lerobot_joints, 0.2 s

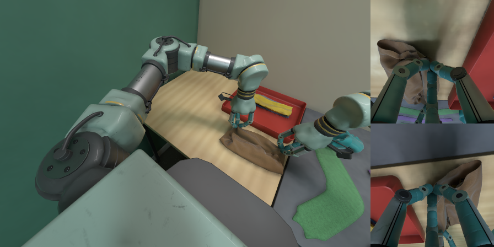R joints 100 30 -104 98 -104 85 78, 511 -101 45, 0 14 -99, -79 60 8, 1, tips 0 -8 147, 5 6 148, -9 5 144. L joints 97 30 -98 99 -109 91 74, 508 94 49, 0 -15 -99, 84 54 -8, 2, tips 0 4 147, 9 -7 148, -10 -6 145. Torso joints 250. Base. Camera 86 49 481, 49 41 -77, 64 -77 0
{"right_j1.pos": 100.3, "right_j2.pos": 30.0, "right_j3.pos": -104.4, "right_j4.pos": 98.1, "right_j5.pos": -104.1, "right_j6.pos": 85.5, "right_j7.pos": 78.3, "right_grip.pos": 1, "right_thumb_x.pos": 0.0, "right_thumb_y.pos": -7.6, "right_thumb_z.pos": 147.5, "right_index_x.pos": 5.4, "right_index_y.pos": 5.6, "right_index_z.pos": 147.6, "right_middle_x.pos": -8.8, "right_middle_y.pos": 4.7, "right_middle_z.pos": 144.1, "left_j1.pos": 96.9, "left_j2.pos": 30.0, "left_j3.pos": -98.4, "left_j4.pos": 98.5, "left_j5.pos": -108.9, "left_j6.pos": 91.0, "left_j7.pos": 73.6, "left_grip.pos": 2, "left_thumb_x.pos": 0.0, "left_thumb_y.pos": 4.2, "left_thumb_z.pos": 147.3, "left_index_x.pos": 9.3, "left_index_y.pos": -7.2, "left_index_z.pos": 147.5, "left_middle_x.pos": -10.1, "left_middle_y.pos": -6.2, "left_middle_z.pos": 144.7, "t1.pos": 250.4, "forward.pos": 0.0, "left.pos": 0.0, "turn_left.pos": 0.0}

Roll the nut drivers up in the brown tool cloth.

{"right_j1.pos": 100.4, "right_j2.pos": 32.8, "right_j3.pos": -103.5, "right_j4.pos": 100.3, "right_j5.pos": -101.6, "right_j6.pos": 82.3, "right_j7.pos": 70.5, "right_grip.pos": 1, "right_thumb_x.pos": 0.0, "right_thumb_y.pos": 8.3, "right_thumb_z.pos": 138.4, "right_index_x.pos": -12.9, "right_index_y.pos": -7.8, "right_index_z.pos": 134.8, "right_middle_x.pos": 2.7, "right_middle_y.pos": -1.9, "right_middle_z.pos": 137.3, "left_j1.pos": 96.4, "left_j2.pos": 32.9, "left_j3.pos": -96.6, "left_j4.pos": 101.1, "left_j5.pos": -106.9, "left_j6.pos": 88.4, "left_j7.pos": 66.2, "left_grip.pos": 1, "left_thumb_x.pos": 0.0, "left_thumb_y.pos": -11.2, "left_thumb_z.pos": 138.6, "left_index_x.pos": -9.2, "left_index_y.pos": 5.5, "left_index_z.pos": 134.8, "left_middle_x.pos": 3.2, "left_middle_y.pos": 1.4, "left_middle_z.pos": 136.6, "t1.pos": 250.6, "forward.pos": 0.0, "left.pos": 0.0, "turn_left.pos": 0.0}
